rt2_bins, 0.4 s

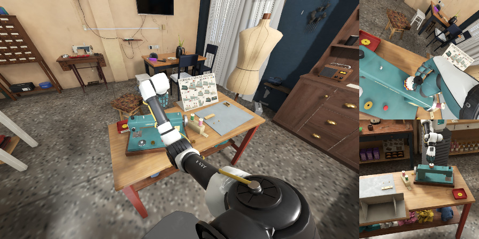R 615 -354 270, -1 0 -100, 87 -49 0, 20, tips 15 29 124, 21 63 125, 4 65 126, -12 58 121, -28 61 109. Base. Head -39 38. Camera 76 -58 682, 58 -49 -64, -63 -77 2

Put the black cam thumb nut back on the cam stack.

0 128 128 120 128 128 128 241 128 128 128 128 128 128 128 128 128 128 128 128 128 128 128 128 128 128 128 128
